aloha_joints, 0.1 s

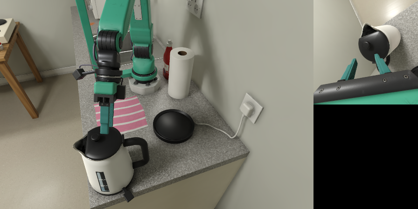R joints 27 7 107 32 80, 456 -237 257, 50 -26 -83, -80 23 -55, 52. Camera 815 -224 660, -68 24 -69, 34 94 0
[0.480, 0.121, 1.876, 0.552, 1.401, 0.48]

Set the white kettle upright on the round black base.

[0.404, 0.154, 1.870, 0.645, 1.402, 0.51]
